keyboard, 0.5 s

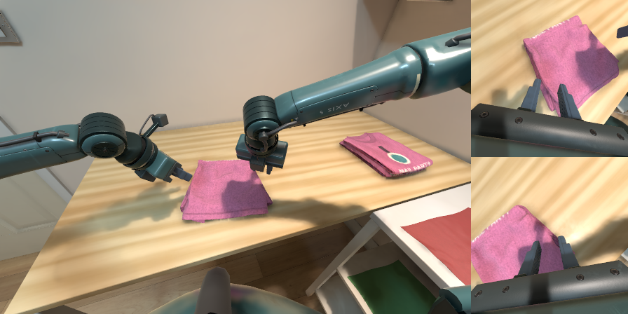R 74 325 356, 14 91 38, 94 0 -34, 32. L -145 325 334, 37 83 42, 76 -2 -64, 32. Base. Camera 1204, 0 63 78, 100 0 0

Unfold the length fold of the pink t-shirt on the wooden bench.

R> d4 f9 s29 i3 q17 L> d1 f10 s31 q9
